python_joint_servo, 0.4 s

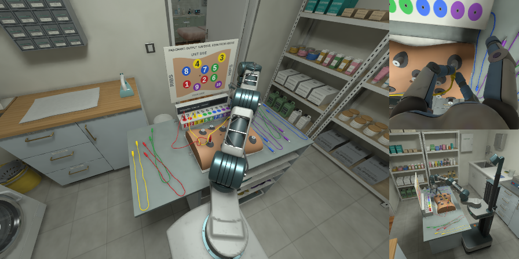R joints 26 17 48 46 -25 93 112, 571 -377 1014, -9 6 -99, -64 -77 1, 4, tips 0 -10 156, 97 0 156, 0 13 158, -97 0 156. Torso joints 596. Base. Camera 15 133 1570, 65 -27 -71, -38 -93 0
arm.servo_j([0.455, 0.302, 0.836, 0.803, -0.442, 1.615, 1.955])
arm.gripper.move(0.004)
arm.move_thumb(0.000, -0.010, 0.156)
arm.move_index(0.097, 0.000, 0.156)
arm.move_middle(0.000, 0.013, 0.158)
arm.move_ring(-0.097, 0.000, 0.156)
torso.move(0.596)
base.move(0.000, 0.000, 0.000)

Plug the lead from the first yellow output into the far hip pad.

arm.servo_j([0.496, 0.228, 0.810, 0.818, -0.292, 1.626, 1.838])
arm.gripper.move(0.000)
arm.move_thumb(0.000, 0.001, 0.151)
arm.move_index(0.096, 0.000, 0.157)
arm.move_middle(0.000, -0.006, 0.147)
arm.move_ring(-0.096, 0.000, 0.157)
